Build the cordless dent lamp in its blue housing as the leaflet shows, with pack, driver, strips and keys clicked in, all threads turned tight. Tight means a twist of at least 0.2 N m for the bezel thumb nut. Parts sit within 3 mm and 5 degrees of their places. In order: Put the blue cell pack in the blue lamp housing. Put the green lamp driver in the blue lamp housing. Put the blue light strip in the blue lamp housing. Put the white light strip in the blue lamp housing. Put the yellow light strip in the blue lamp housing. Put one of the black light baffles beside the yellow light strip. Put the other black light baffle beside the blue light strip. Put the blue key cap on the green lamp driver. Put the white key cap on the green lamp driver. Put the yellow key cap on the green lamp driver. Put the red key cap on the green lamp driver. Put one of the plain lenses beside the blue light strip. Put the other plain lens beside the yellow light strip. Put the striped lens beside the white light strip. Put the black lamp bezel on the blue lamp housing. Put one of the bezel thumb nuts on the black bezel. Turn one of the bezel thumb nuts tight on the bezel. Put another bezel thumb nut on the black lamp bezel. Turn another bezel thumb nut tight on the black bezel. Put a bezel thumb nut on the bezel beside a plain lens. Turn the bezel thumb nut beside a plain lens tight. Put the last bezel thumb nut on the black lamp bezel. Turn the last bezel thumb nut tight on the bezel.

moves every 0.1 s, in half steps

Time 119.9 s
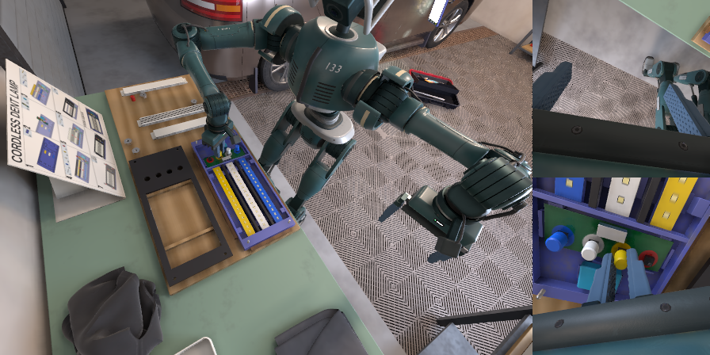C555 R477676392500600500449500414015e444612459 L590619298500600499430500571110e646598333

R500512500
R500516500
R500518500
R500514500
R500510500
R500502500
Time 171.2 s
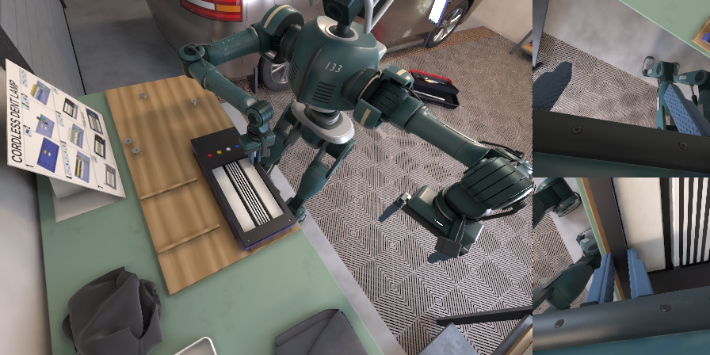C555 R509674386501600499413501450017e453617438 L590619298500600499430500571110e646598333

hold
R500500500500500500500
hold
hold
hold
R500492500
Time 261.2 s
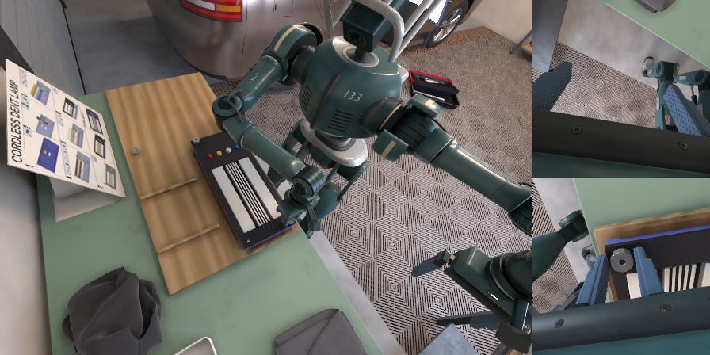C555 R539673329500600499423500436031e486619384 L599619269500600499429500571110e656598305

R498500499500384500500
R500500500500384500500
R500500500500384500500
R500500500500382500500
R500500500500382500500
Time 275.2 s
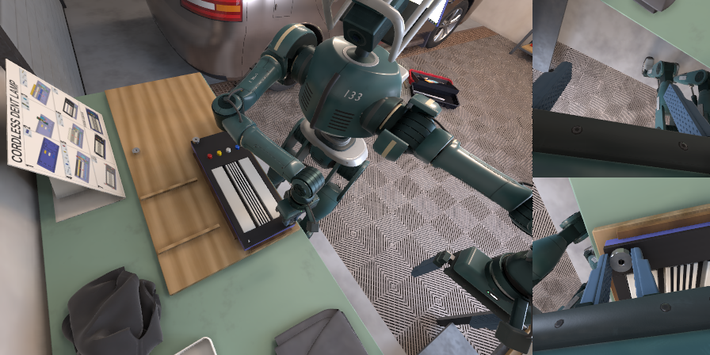C555 R538674329501600500409500458025e486620384 L599619269500600499429500571110e656598305

R500500500500620500500
R500500500500620500500
R500500500500620500500
R500500500500620500500e506522501
R500500500500620500500
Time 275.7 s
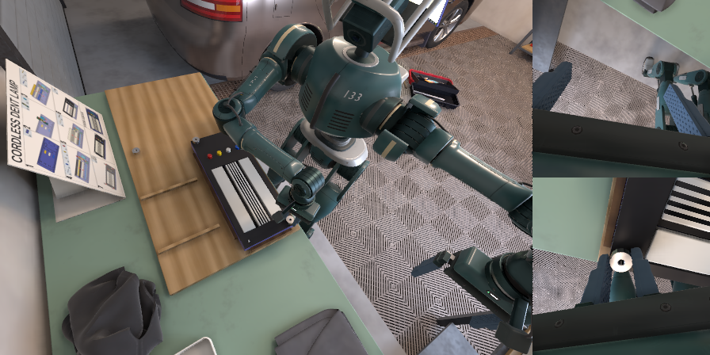C555 R538674329500600500422501563025e487624384 L599619269500600499429500571110e656598305

R500500500500620500500
R500500500500618500500
R500500500500620500500
R500500500500620500500
R500500500500612500500
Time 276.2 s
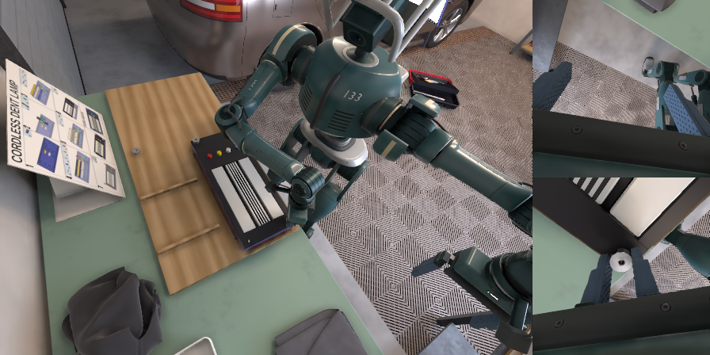C555 R538674329500600500522500598025e488629385 L599619269500600499429500571110e656598305

R500500500500570500500
R500500500500526500500
hold
hold
R500500500500452500510
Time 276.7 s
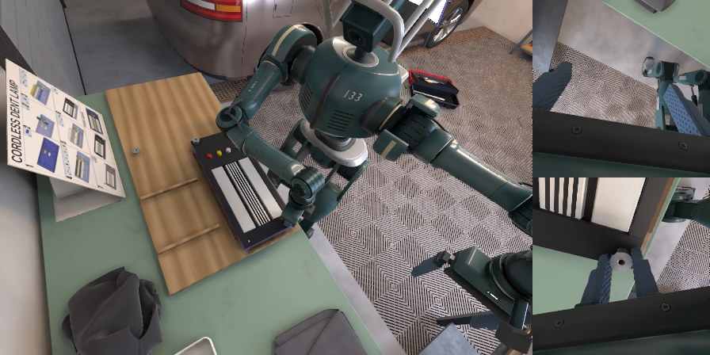C555 R538674329500600500552500586025e489630385 L599619269500600499429500571110e656598305

R500500500500406500506e496490500
R500500500500388500500
R502500501500386500500
R500500500500386500500
R500500500500386500500
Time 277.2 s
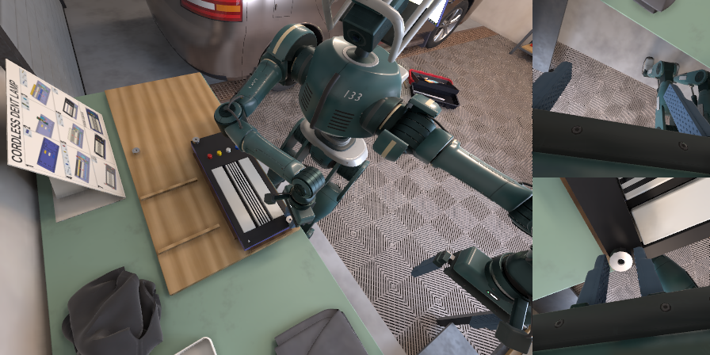C555 R539674329500600500458501591031e488626384 L599619269500600499429500571110e656598305

R500500500500386500500
R500500500500386500500
R500500500500386500500
R498500499500386500500
R500500500500386500500
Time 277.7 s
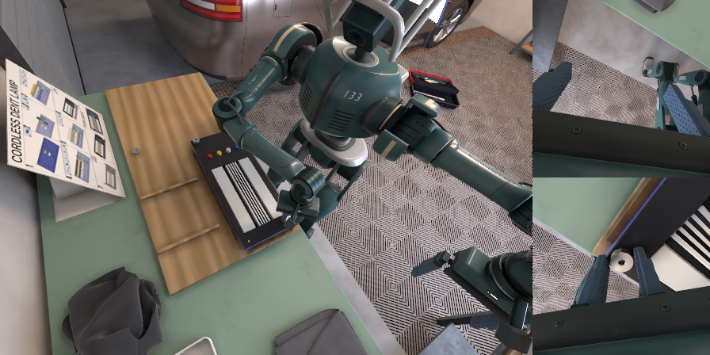C555 R539674329500600500400500507031e487621384 L599619269500600499429500571110e656598305

R500500500500386500500
R500500500500386500500
R500500500500386500500
R498498499500388500500
R500500500500388500500
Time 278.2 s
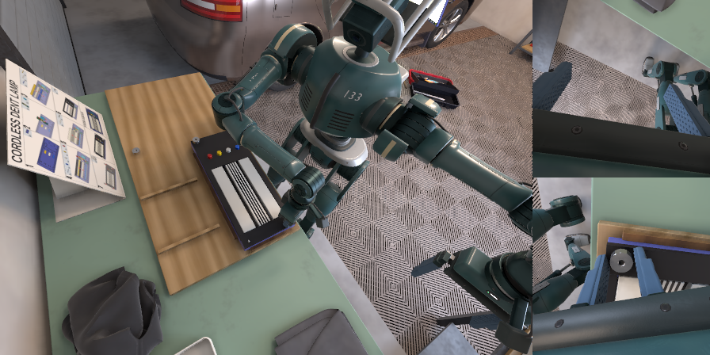C555 R538674329500600499445500417031e486617383 L599619269500600499429500571110e656598305

R500500500500386500500e501498498
R500500500500386500500
R500500500500386500500
R500500500500386500500
R500500500500386500500
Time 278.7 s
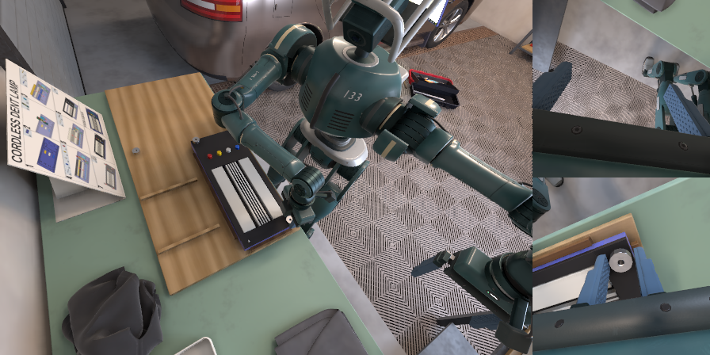C555 R538674329501600499546499411031e486615383 L599619269500600499429500571110e656598305

R500500500500386500500
R500500500500386500500
R500498500500402500470
R500500500500482500500
R500500500500568500500
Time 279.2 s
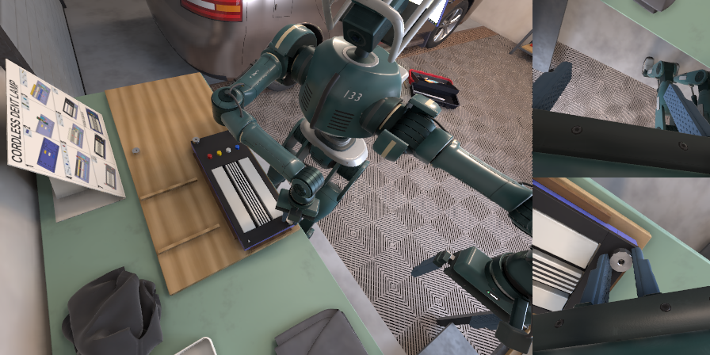C555 R538674329501600499595499468025e485613383 L599619269500600499429500571110e656598305

R500500500500608500500
R500500500500616500500
R500500500500618500500e502514501
R500500500500618500500
R500500500501618498500
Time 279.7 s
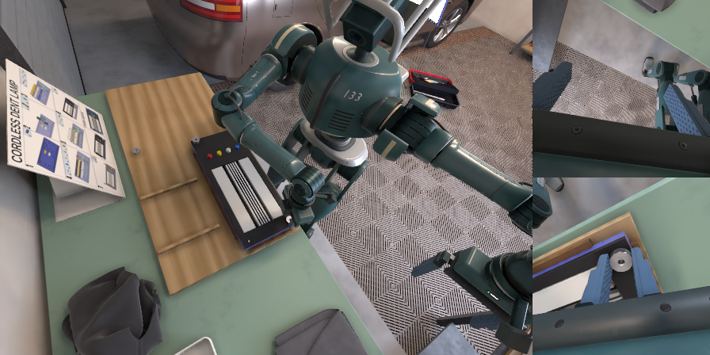C555 R538674329500600499519499402025e486616383 L599619269500600499429500571110e656598305

R500500500501618498500
R500500500500618500500
R500500500500618500500
R500500500500618500500
R500500500500618500500
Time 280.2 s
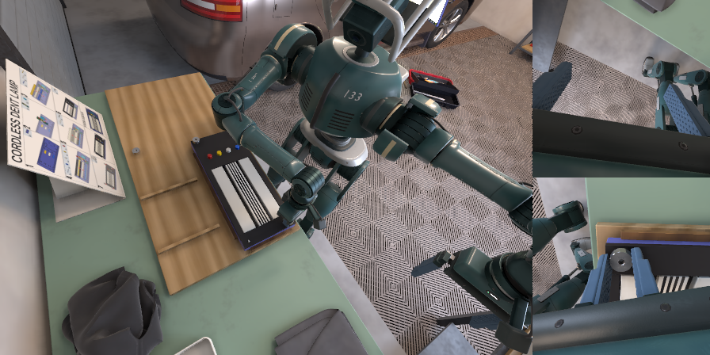C555 R538674329500600499421500438025e486618384 L599619269500600499429500571110e656598305

R500500500500618500500e503520502
R500500500500618500500
R500500500500618500500
R500502500498618499500
R500502500498618499500
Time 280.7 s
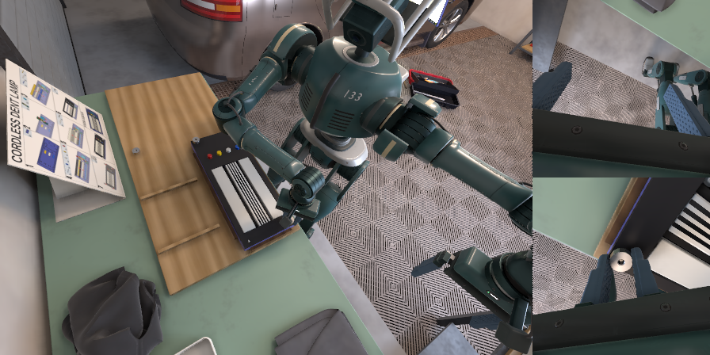C555 R538674329500600499409500541025e487623384 L599619269500600499429500571110e656598305

R500502500501616498500
R500500500501602498500
R500500500500584500500
R500500500500568500500
R500500500500554500500
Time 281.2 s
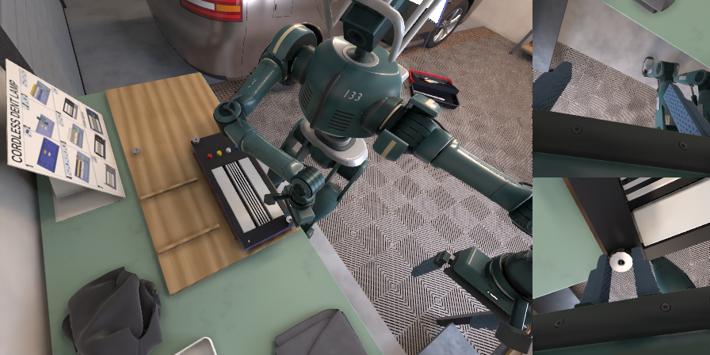C555 R538674329501600499470501596025e487626385 L600619269500600499429500571110e656598305

R500500500500532500500
hold
hold
R500500500500540500500
R500500500500572500500e506518501
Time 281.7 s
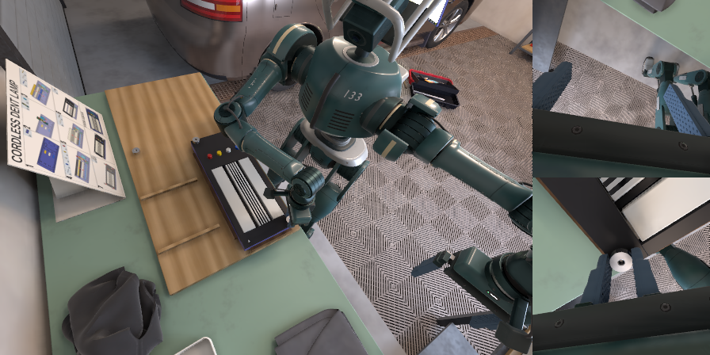C555 R538674329500600499495501600025e488627385 L599619269500600499429500571110e656598305

R500500500500554500500
hold
R500502500500506500500
hold
R500502500500504500511
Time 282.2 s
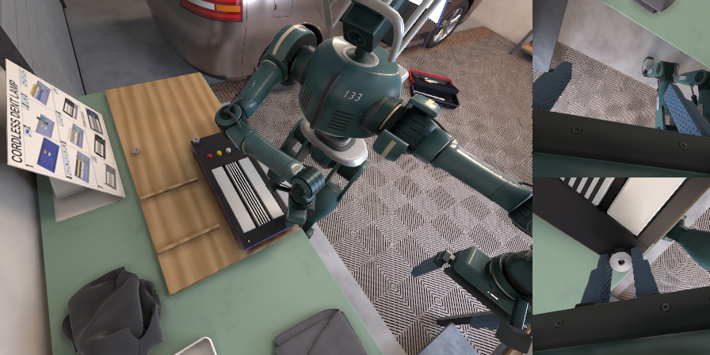C555 R538674329500600499517501598024e488629385 L599619269500600499429500571110e656598305

hold
hold
hold
hold
hold
R500482500
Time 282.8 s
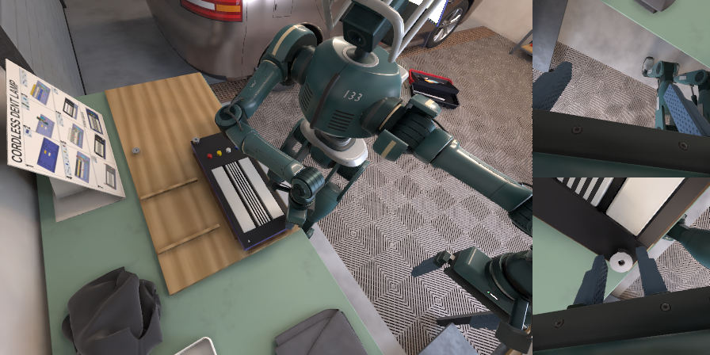C555 R538674329500600499519501598035e488629385 L599619269500600499429500571110e656598305

R499464502500498500500
R493450503500494500500e486458496
R483448508500488500500e476450501
R458464519500474500500
R433484529500456500500
